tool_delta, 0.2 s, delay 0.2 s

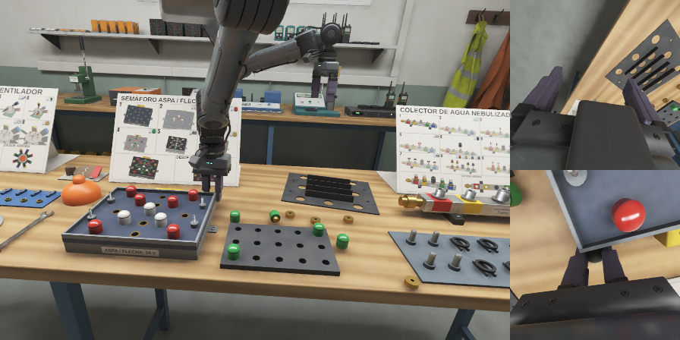R -105 371 703, 0 100 0, -99 0 14, 24. L 255 128 1056, 0 100 0, 31 0 -95, 94. Base. Camera 399, 2 38 93, 100 -4 0

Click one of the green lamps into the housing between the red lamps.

R505507437500500500477 B500500500
